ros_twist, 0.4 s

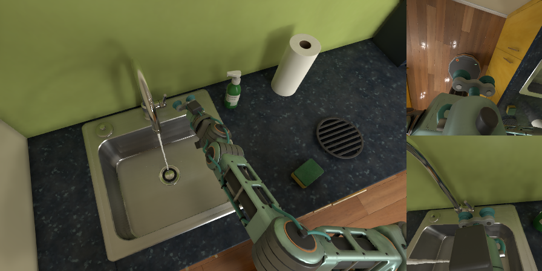R 402 -842 1060, 18 -95 -26, -98 -19 0, 40. L 504 -41 1211, 0 0 -100, 0 -100 0, 40. Camera 535 -404 1718, -20 -41 -89, -93 37 4

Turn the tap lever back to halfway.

right_twist: {linear: {x: -0.033, y: 0.102, z: 0.027}, angular: {x: 0.00, y: 0.00, z: 0.00}}
right_gripper: {position: 0.040}
left_twist: {linear: {x: 0.001, y: 0.000, z: -0.001}, angular: {x: 0.00, y: 0.00, z: 0.00}}
left_gripper: {position: 0.040}
